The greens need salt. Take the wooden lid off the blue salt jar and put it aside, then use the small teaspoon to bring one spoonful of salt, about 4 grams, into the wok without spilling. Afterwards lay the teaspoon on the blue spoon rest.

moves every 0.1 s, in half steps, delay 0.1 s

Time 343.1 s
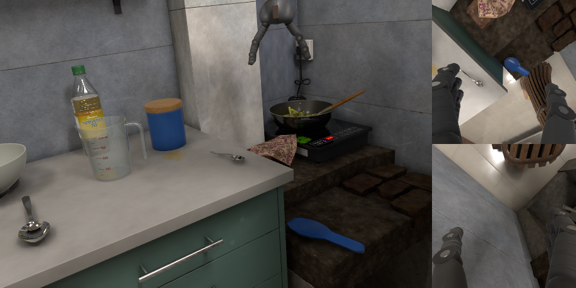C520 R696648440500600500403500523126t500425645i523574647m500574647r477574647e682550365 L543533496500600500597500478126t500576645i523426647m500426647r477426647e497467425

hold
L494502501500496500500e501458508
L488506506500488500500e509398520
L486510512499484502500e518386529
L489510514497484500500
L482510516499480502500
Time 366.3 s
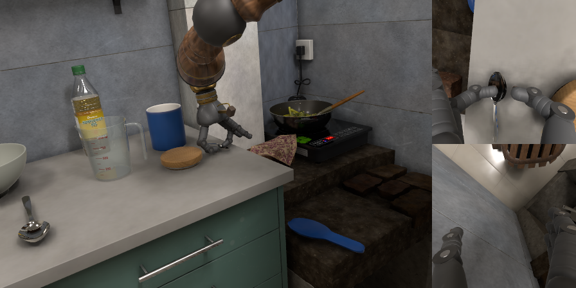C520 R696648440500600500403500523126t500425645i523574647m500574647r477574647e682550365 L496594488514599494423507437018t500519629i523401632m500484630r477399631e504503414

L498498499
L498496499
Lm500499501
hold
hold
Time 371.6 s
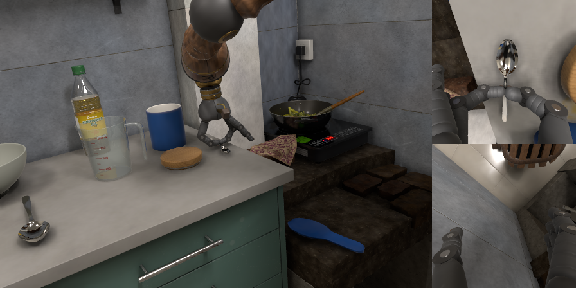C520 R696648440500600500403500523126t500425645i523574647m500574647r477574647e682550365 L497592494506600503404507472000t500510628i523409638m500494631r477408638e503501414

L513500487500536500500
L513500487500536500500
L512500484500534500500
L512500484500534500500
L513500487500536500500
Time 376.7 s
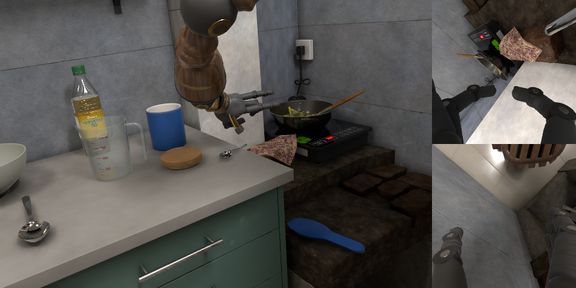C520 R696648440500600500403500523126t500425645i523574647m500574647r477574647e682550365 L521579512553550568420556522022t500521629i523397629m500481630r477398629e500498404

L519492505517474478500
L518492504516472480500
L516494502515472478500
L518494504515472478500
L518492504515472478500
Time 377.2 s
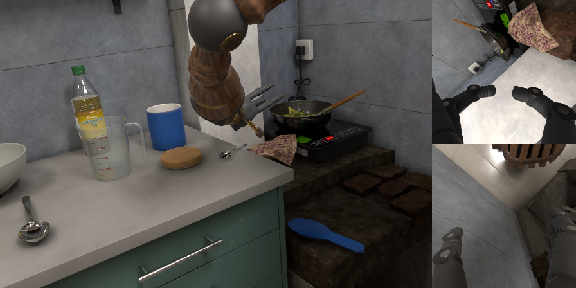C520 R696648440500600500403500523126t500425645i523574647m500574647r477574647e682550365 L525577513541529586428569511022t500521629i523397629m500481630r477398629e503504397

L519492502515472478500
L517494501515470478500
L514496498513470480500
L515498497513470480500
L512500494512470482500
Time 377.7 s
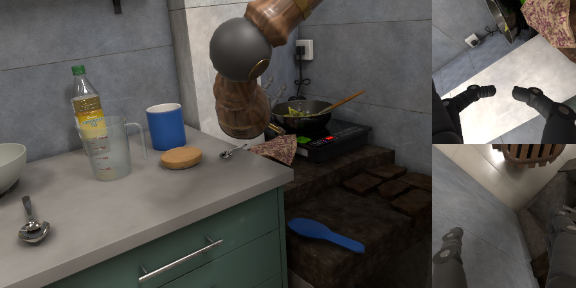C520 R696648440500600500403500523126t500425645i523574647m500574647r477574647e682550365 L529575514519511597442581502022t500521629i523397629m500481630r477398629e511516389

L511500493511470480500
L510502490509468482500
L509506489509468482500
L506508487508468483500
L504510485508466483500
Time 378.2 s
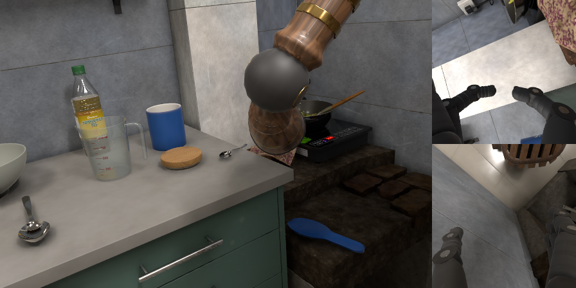C520 R696648440500600500403500523126t500425645i523574647m500574647r477574647e682550365 L531576511491501600457590495022t500521629i523397629m500481630r477398629e523528383

L502512481508466483500
L501514480507466485500
L498516480507466485500
L496518479507466485500
L495520478506466487500
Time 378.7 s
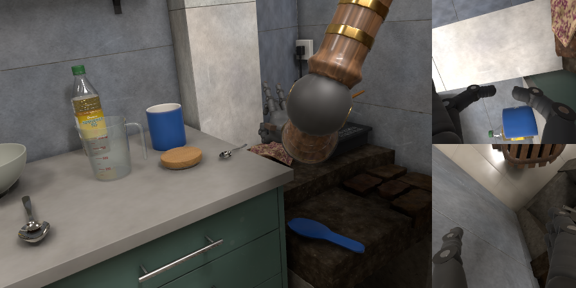C520 R696648440500600500403500523126t500425645i523574647m500574647r477574647e682550365 L530580506460498591474596491022t500521629i523397629m500481630r477398629e538538379

L495520478506466487500
L495520478506466487500
L493522477506466487500
L492522478506464487500
L489524479506464487500
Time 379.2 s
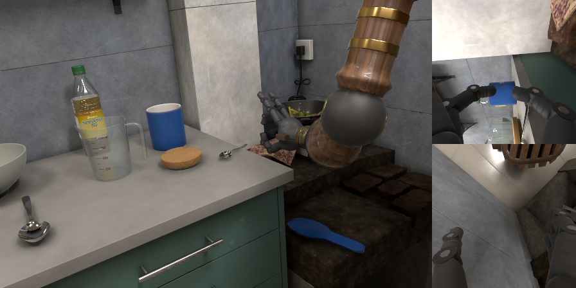C520 R696648440500600500403500523126t500425645i523574647m500574647r477574647e682550365 L528586499433501574490599490022t500521629i523397629m500481630r477398629e552545381

L487524477506466487500
L486524479506466487500
L485524480506464487500
L482522484506466487500
L472514496503480492500
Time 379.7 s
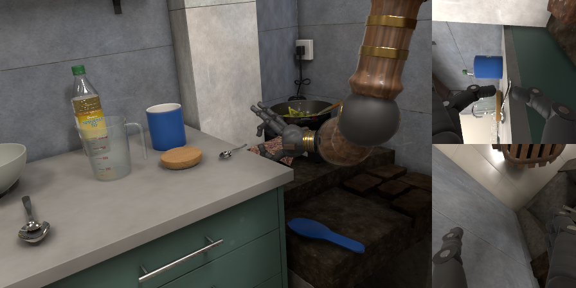C520 R696648440500600500403500523126t500425645i523574647m500574647r477574647e682550365 L524593493413507548505600495022t500521629i523397629m500481630r477398629e561549389

L467506510
L477502510500498500500
L492500504
hold
hold
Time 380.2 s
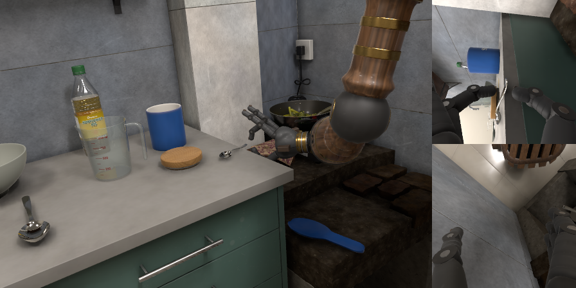C520 R696648440500600500403500523126t500425645i523574647m500574647r477574647e682550365 L518594494410509543508600496022t500521629i523397629m500481630r477398629e560549394

hold
hold
L490502503
L481502505
L478502508
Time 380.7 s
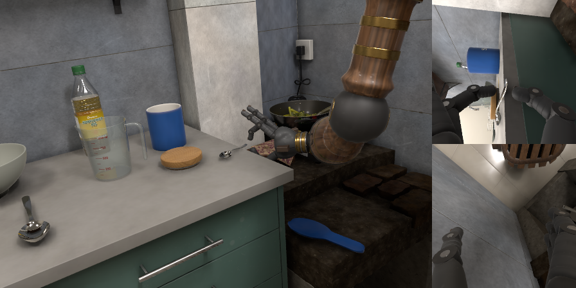C520 R696648440500600500403500523126t500425645i523574647m500574647r477574647e682550365 L517594495410509543508600496022t500521629i523397629m500481630r477398629e560549395

L478502508
L484502508
L488500506
hold
hold
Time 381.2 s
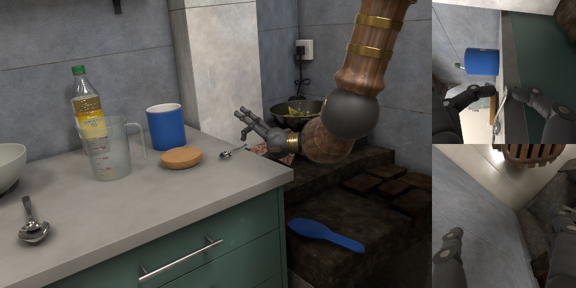C520 R696648440500600500403500523126t500425645i523574647m500574647r477574647e682550365 L513595497410508543508600496022t500521629i523397629m500481630r477398629e557548397

L500500500
hold
Lt500496500m500504500
Lt500495500m500505500
Lm500505500
Lt500496500m500505500
Lt500497500m500505500
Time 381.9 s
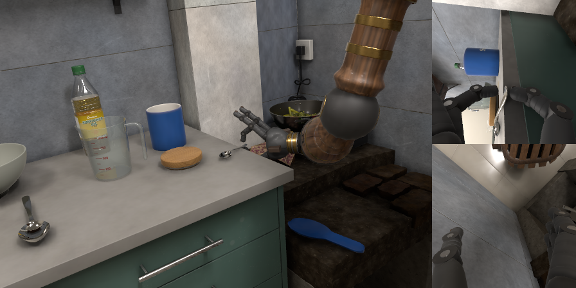C520 R696648440500600500403500523126t500425645i523574647m500574647r477574647e682550365 L512595497410509543508600496014t500517629i523397629m500485631r477398629e557548397

Lt500497500m500505500
Lt500497500m500505500
Lt500496500m500505500
Lt500496500m500505500
Lt500496500
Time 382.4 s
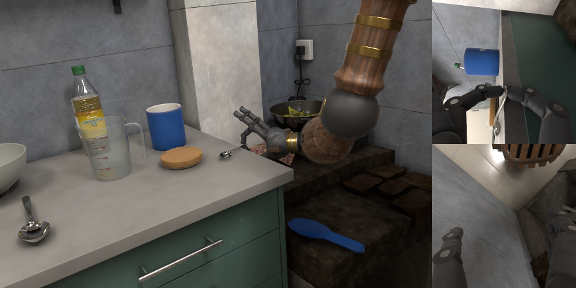C520 R696648440500600500403500523126t500425645i523574647m500574647r477574647e682550365 L513595497410509543508600496003t500513629i523397629m500492631r477398629e557548397

Lt500500499m500501499
Lt500494495i500503503m500511492r500503503
Lt500488491i500506505m500520484r500506505
Lt500484488i500506505m500525479r500506505
Li500506505m500523481r500506505
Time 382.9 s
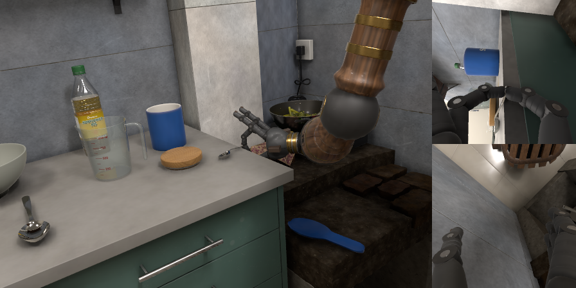C520 R696648440500600500403500523126t500425645i523574647m500574647r477574647e682550365 L513595497410509543508600496000t500510628i523399631m500496629r477400631e557548397

Lt500484490i500506505m500524481r500506505
Li500506505r500507505
Li500507505r500507505
hold
Lr500505503
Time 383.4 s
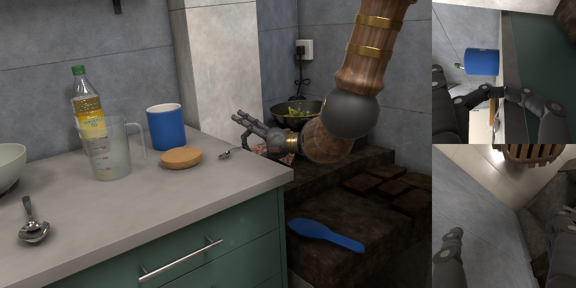C520 R696648440500600500403500523126t500425645i523574647m500574647r477574647e682550365 L513595497410509543508600496000t500509627i523408638m500496629r477409639e557548397

Li500502501
Li500502501
L500494500i500503501r500503502
L500488500i500503502m500525480r500503502
L501486498i500504502
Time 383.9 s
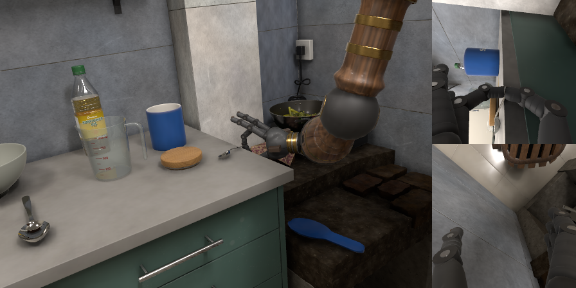C520 R696648440500600500403500523126t500425645i523574647m500574647r477574647e682550365 L513594497410509543508600496000t500509627i523413641m500496629r477415642e556548397

L501482498i500505502r500501500
L500466500i500502501r500499499
L498448503502500497500i500503501r500500499
L490438515515498494500i500504502r500502501
L483436528526496490500i500503501r500503502
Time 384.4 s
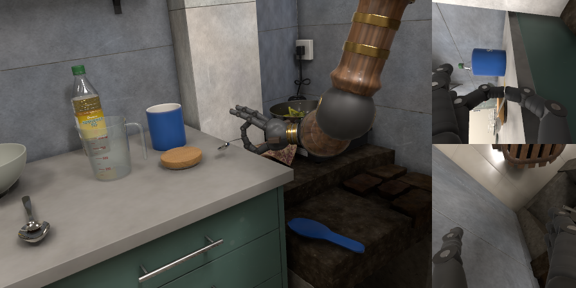C520 R696648440500600500403500523126t500425645i523574647m500574647r477574647e682550365 L513587497410509543509600497000t500509627i523418643m500496629r477417643e553547394

L476432534531494486500i500503501r500504502
L467428535534494486500
L461426533534496489500r500501500
L459424529534496489500r500501500
L456424526534496489500
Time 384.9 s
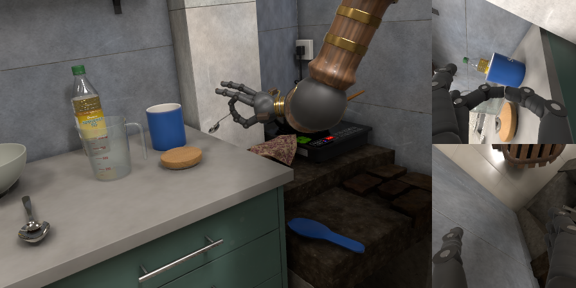C520 R696648440500600500403500523126t500425645i523574647m500574647r477574647e682550365 L505568505409507542520595526000t500509627i523423645m500496629r477421645e542542400

L452424526534496489500
L450426524534496489500
L449426523534496489500
L447430522533496488500
L447432519533496488500
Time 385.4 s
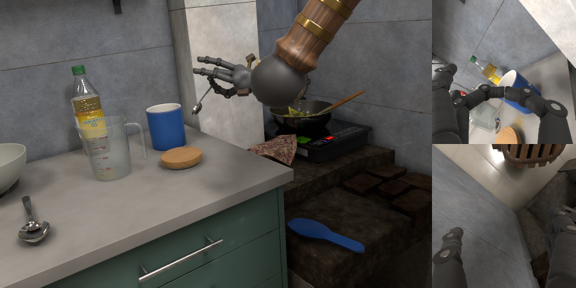C520 R696648440500600500403500523126t500425645i523574647m500574647r477574647e682550365 L493549512409505540527581553000t500509627i523423645m500496629r477422645e525531407

L448436517533496488500
L446442516533496488500
L445450515533496488500
L443460514533496488500
L446472511532498485500
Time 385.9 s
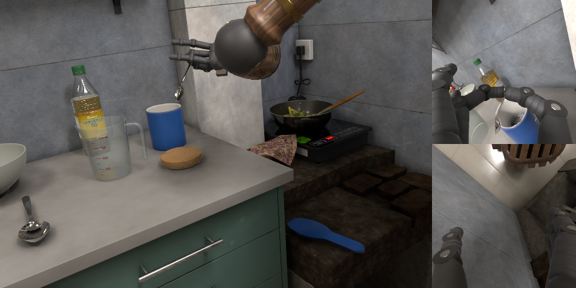C520 R696648440500600500403500523126t500425645i523574647m500574647r477574647e682550365 L477531517408503538534553577000t500509627i523423645m500496629r477422645e511515413

L447482509532498485500
L451494507531498484500
L453506504531498481500
L456514504529500480500
L460518502526500480500
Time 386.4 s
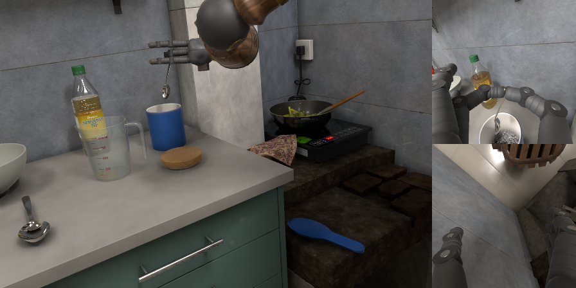C520 R696648440500600500403500523126t500425645i523574647m500574647r477574647e682550365 L463528520408506538538522590000t500509627i523423645m500496629r477422645e505504415

L477512500517498488500
hold
L500498500501500498500
hold
hold
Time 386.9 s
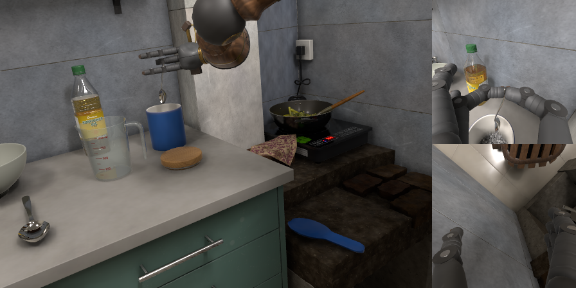C520 R696648440500600500403500523126t500425645i523574647m500574647r477574647e682550365 L457530520408510538539506592000t500509627i523423645m500496629r477422645e504502416

L499526494
L497554490
L494564488501500498500
L494562488503502500500
L496562486503502500500
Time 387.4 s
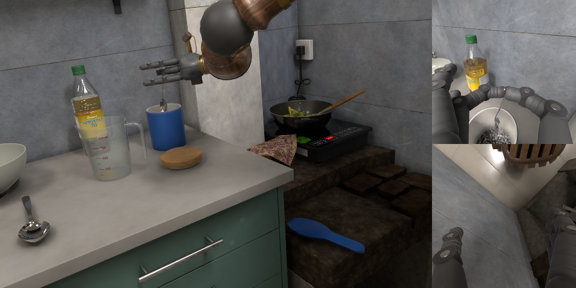C520 R696648440500600500403500523126t500425645i523574647m500574647r477574647e682550365 L457538519408511538539506592000t500509627i523423645m500496629r477422645e507509414

L497560488
L496548492501500498500
L498534493
L498528493
L496526492
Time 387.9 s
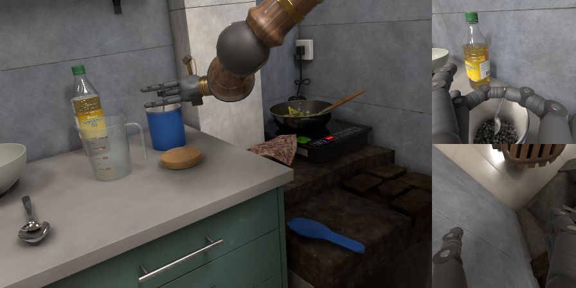C520 R696648440500600500403500523126t500425645i523574647m500574647r477574647e682550365 L455554516408511539539504592000t500509627i523423645m500496629r477422645e514518413

L495518491499500502500
L494512488495500503500
L494510488493500502500
L494508488493500502500t500486491m500525479
L493504487495500503500
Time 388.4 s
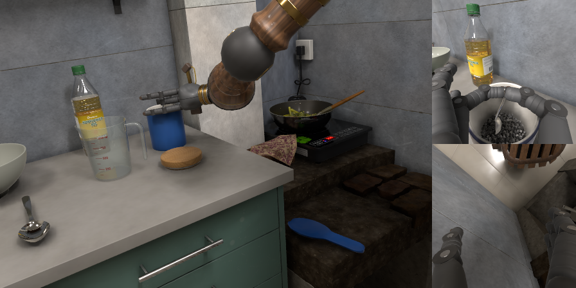C520 R696648440500600500403500523126t500425645i523574647m500574647r477574647e682550365 L454559514408510539539507592000t500509627i523423645m500496629r477422645e515520412

L493502487495500503500
L494500488495500503500
L494498488495500503500
L493498487495500503500
L493498487493500502500
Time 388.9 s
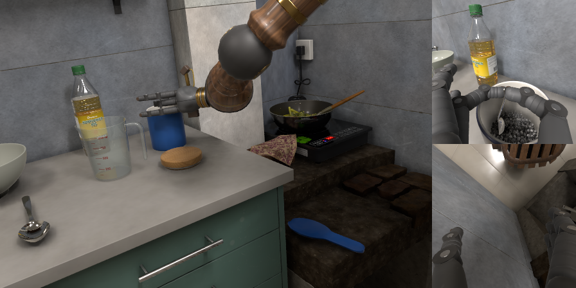C520 R696648440500600500403500523126t500425645i523574647m500574647r477574647e682550365 L452559511408510538539512591000t500509627i523423645m500496629r477422645e514519410

L497496495491500505500
L503492502487500507500
L505492507487500507500
L504490508487500507500
L504490508487500507500
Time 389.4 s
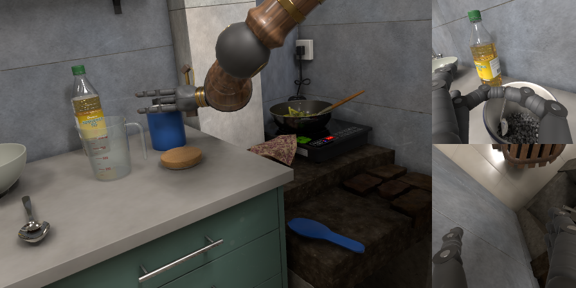C520 R696648440500600500403500523126t500425645i523574647m500574647r477574647e682550365 L452558510408508538539523589000t500509627i523423645m500496629r477422645e513518410

L504490508487500507500
L507492511484500508500
L509492515481500511500
L509492517481500511500
L511494519481500511500
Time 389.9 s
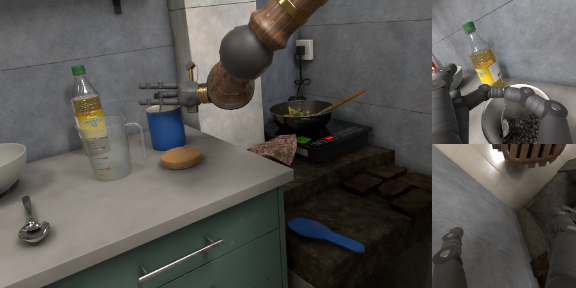C520 R696648440500600500403500523126t500425645i523574647m500574647r477574647e682550365 L453556513407507536536539585000t500509627i523423645m500496629r477422645e515520412

L511492519481500511500
L510494516481500511500
L509496515480500509500
L509500517480500509500
L509504517481500511500
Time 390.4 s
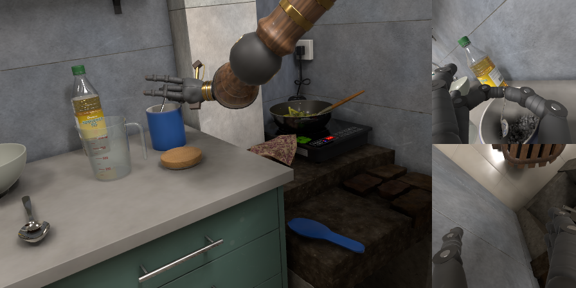C520 R696648440500600500403500523126t500425645i523574647m500574647r477574647e682550365 L456555518406504535531557576000t500509627i523423645m500496629r477422645e519523417

L510504516481500511500
L509502515481500511500
L509502515481500511500
L508502516480500509500
L509504515480500509500
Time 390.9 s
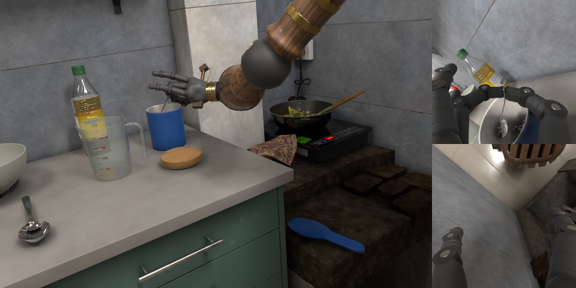C520 R696648440500600500403500523126t500425645i523574647m500574647r477574647e682550365 L458556522406501534524572565000t500509627i523423645m500496629r477422645e525527422

L509506515481502511500
L507508513481502511500
L507506511480500509500
L505506509479500511500
L506506512480500512500
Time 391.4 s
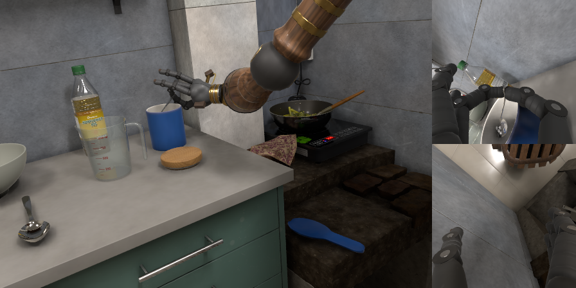C520 R696648440500600500403500523126t500425645i523574647m500574647r477574647e682550365 L461557526406499535517585550000t500509627i523423645m500496629r477422645e530529426

L507508511481500511500
L507506511480500509500
L507506511479500511500
L505506509479500511500
L505508509477500513500
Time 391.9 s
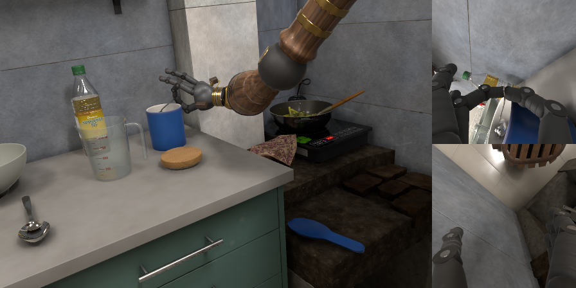C520 R696648440500600500403500523126t500425645i523574647m500574647r477574647e682550365 L462559529407495535508594532000t500509627i523423645m500496629r477422645e534530431

L505508509476500514500
L505508509476500511500
L505508509476500511500
L504506508476500511500
L504502508479500511500
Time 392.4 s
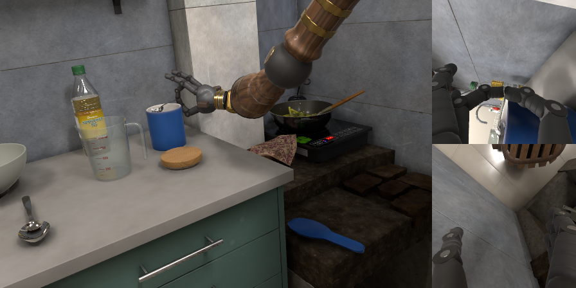C520 R696648440500600500403500523126t500425645i523574647m500574647r477574647e682550365 L464562532407493537496599510000t500509627i523423645m500496629r477422645e538530435

L505498509481500511500
L507496511481500511500
L505496509483500509500t500486492m500525478
L503496505
hold
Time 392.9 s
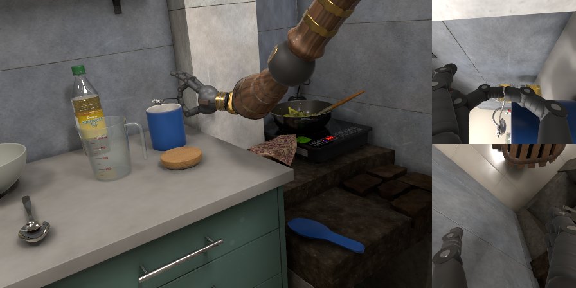C520 R696648440500600500403500523126t500425645i523574647m500574647r477574647e682550365 L465562535408490538487599493000t500509627i523423645m500496629r477422645e540530438

hold
hold
hold
L500500500499500502500
hold
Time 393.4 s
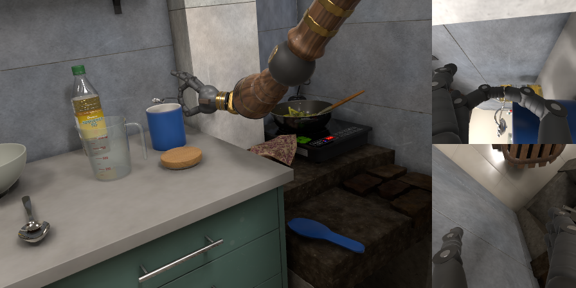C520 R696648440500600500403500523126t500425645i523574647m500574647r477574647e682550365 L465562535408490538486598491000t500509628i523423645m500496629r477422645e540530438

hold
L501496498496502499500
L501494498491502498500
L501490498490500497500
L505488497488502499500
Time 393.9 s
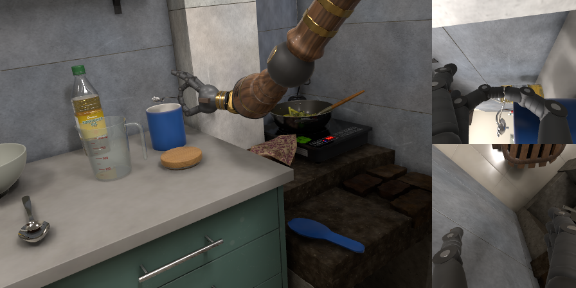C520 R696648440500600500403500523126t500425645i523574647m500574647r477574647e682550365 L465561535408492539485598487000t500509628i523423645m500496629r477422645e539530437

L523482490493510499500
L541476484497520500500
L553474488500526500500
L557478496500528500500
L562486508500530500500
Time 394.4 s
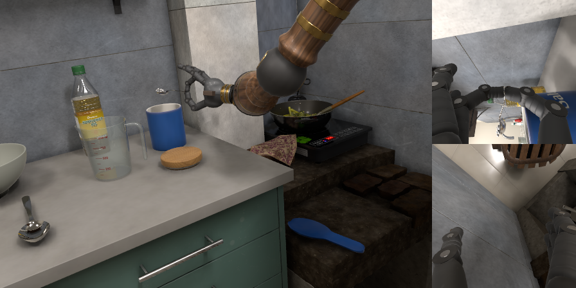C520 R696648440500600500403500523126t500425645i523574647m500574647r477574647e682550365 L472557533413495549485597483000t500509628i523423645m500496629r477422645e531532422

L569496519499534502500
L574502526500534503500
L576510530502534501500
L581514533500534500500
L584520536500534500500
